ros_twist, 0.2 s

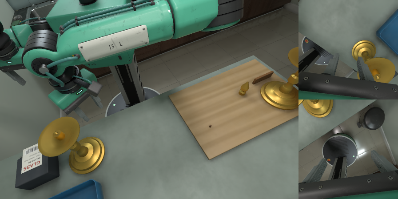R 349 -203 267, -1 1 -100, 0 -100 -1, 110. L 512 46 264, 1 0 -100, 76 -65 0, 45. Camera 771 264 642, -59 -9 -80, 3 99 -13

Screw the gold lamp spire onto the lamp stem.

right_twist: {linear: {x: 0.000, y: 0.000, z: 0.000}, angular: {x: 0.00, y: 0.00, z: 0.00}}
right_gripper: {position: 0.110}
left_twist: {linear: {x: -0.077, y: 0.239, z: -0.036}, angular: {x: 0.00, y: 0.00, z: 0.00}}
left_gripper: {position: 0.045}
